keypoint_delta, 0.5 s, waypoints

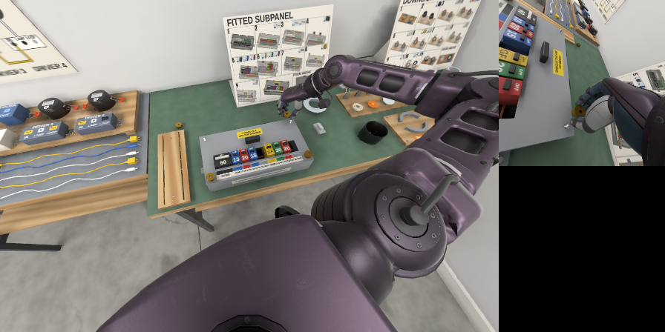R 130 430 434, 0 100 1, -93 -1 36, 18, tips 12 23 104, 18 54 105, 3 54 106, -11 47 103, -23 49 92. Base. Camera 1379, 0 88 47, 100 0 0

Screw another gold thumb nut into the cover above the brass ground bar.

R520499495486499503515499492t500507498i499496499m500496499l500500500 B500500500
